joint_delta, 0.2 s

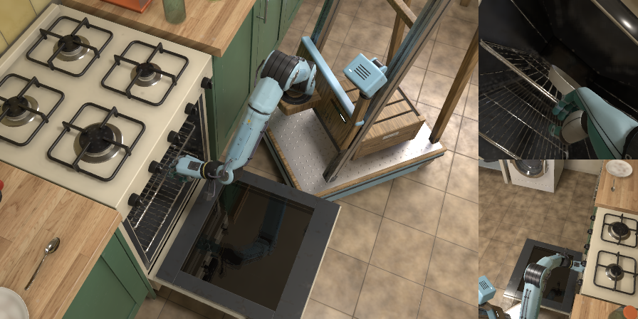R joints -48 37 -12 109 -80 58 141, 883 156 525, 37 -31 -88, 67 -56 48, 16, tips 15 30 124, 21 63 125, 4 59 124, -12 63 121, -27 66 109. Torso joints 162. Camera 983 984 2012, -20 -47 -86, -93 37 1

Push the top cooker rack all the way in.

R502499501500501496498505t501500500i500500500m499510503r499503500l500500500
